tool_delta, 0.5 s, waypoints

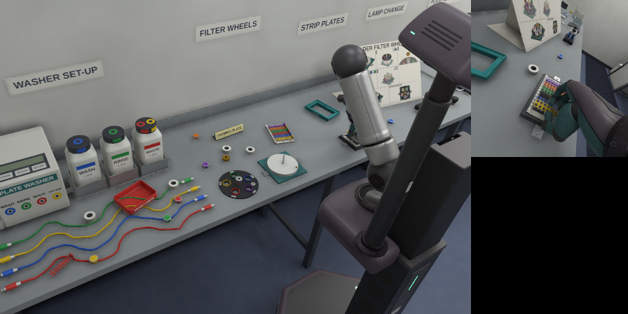R 562 977 1331, -12 98 16, 85 2 53, 5, tips 17 32 107, 18 60 108, 7 45 62, -10 43 55, -22 41 51. Base. Camera 1007, 4 64 76, 100 -6 0

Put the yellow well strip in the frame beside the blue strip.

R497500512500495501495t501504497i501494497m500499501r500500500l500500500 B500500500
